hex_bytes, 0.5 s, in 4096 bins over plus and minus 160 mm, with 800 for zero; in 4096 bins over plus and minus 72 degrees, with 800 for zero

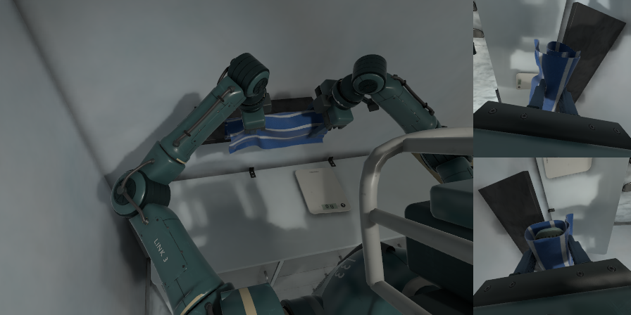R 223 444 556, -28 90 35, 17 40 -90, 55. L 58 431 526, 13 90 42, -18 -39 90, 25. Base. Camera 864, 3 73 69, 100 -4 0

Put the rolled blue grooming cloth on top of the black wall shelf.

8482CF97A80080080086384AD389857F7804805CD9800800800
